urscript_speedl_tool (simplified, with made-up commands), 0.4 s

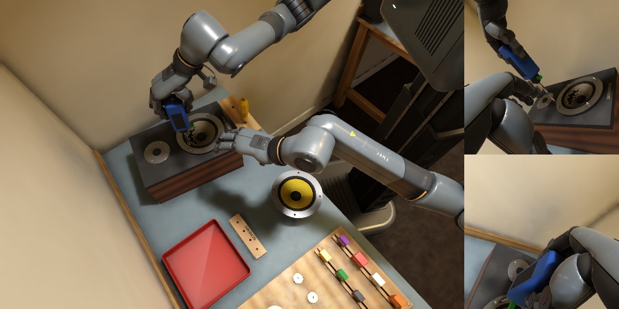R -190 571 444, -1 100 1, -99 0 -16, 36, tips 17 21 123, 26 72 125, 6 73 125, -14 65 121. L -28 651 366, -31 94 17, 85 35 -40, 96, tips 17 13 122, 29 -106 123, 6 -107 125, -18 -107 121. Base. Camera 928, -7 87 48, 100 9 0

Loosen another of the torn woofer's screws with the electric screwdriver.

right: speedl(in_tool([0.004, -0.001, 0.027, 0.00, 0.00, 0.00]), a=5)
right: rq_move(200)
right: set_thumb([0.002, -0.001, 0.002])
right: set_index([0.000, 0.000, 0.000])
right: set_middle([0.000, -0.002, -0.003])
right: set_ring([0.000, 0.000, 0.000])
left: speedl(in_tool([0.000, 0.000, 0.000, 0.00, 0.00, 0.00]), a=5)
left: rq_move(0)
left: set_thumb([0.000, 0.000, 0.000])
left: set_index([0.000, 0.000, 0.000])
left: set_middle([0.000, 0.000, 0.000])
left: set_ring([0.000, 0.000, 0.000])
set_base([0.000, 0.000, 0.000])
